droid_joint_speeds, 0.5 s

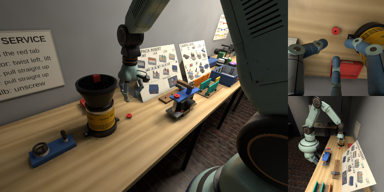R joints 5 20 109 2 43 -72, 443 -38 948, -1 1 -100, 41 91 1, 38, tips 0 -27 147, 24 14 147, -23 14 146. Torso joints 270. Base. Camera 35 284 1278, 59 -60 -53, -68 -73 7

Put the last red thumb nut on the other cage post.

[-0.01, 0.27, 0.05, -0.02, -0.31, 0.01, 0.73, 0.000, 0.000, 0.000, 0.000, 0.000, 0.000, 0.000, 0.000, 0.000, 0.000, 0.000, 0.000, 0.000]
